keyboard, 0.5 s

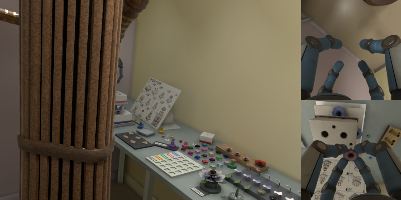R -214 447 2060, 0 100 0, 12 0 99, 30, tips 0 -24 179, 24 0 179, 1 25 179, -25 1 179. L -600 386 1756, 0 100 0, 56 0 -83, 60, tips 0 40 179, 40 0 179, 0 -40 179, -39 0 179. Base. Camera 709, 3 25 97, 99 -10 0

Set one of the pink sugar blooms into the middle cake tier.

R> a1 f11 s1 x15 middle -1 -1 0 ring 0 -1 -1
